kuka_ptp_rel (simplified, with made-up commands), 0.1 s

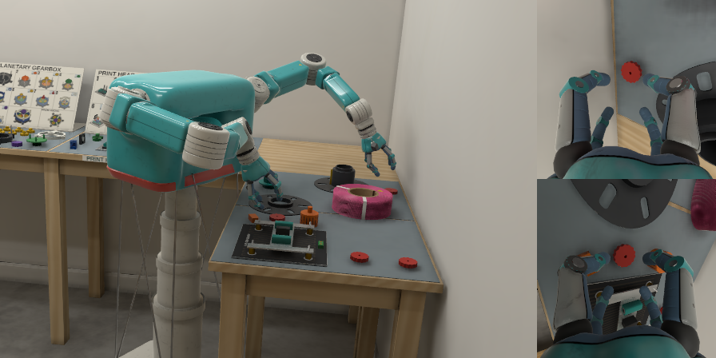R joints 83 26 -81 130 -128 77 -52, 305 34 935, 31 36 -88, 95 -13 28, 62, tips 0 -38 124, 37 0 123, 0 38 123, -38 0 123. L joints 48 104 -64 118 -115 57 -61, 418 548 953, 40 28 -87, -13 -92 -36, 61, tips 0 37 123, 38 0 123, 0 -37 123, -38 0 123. Torso joints 448. Base. Camera 1240 -1338 1471, -54 79 -28, 81 58 6

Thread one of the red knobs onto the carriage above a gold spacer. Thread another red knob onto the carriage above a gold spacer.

R: GRIP(62.1)
L: PTP_REL {A1 -0.41, A2 -0.35, A3 -0.23, A4 -0.08, A5 -0.74, A6 -0.33, A7 0.51}
L: GRIP(62.0)
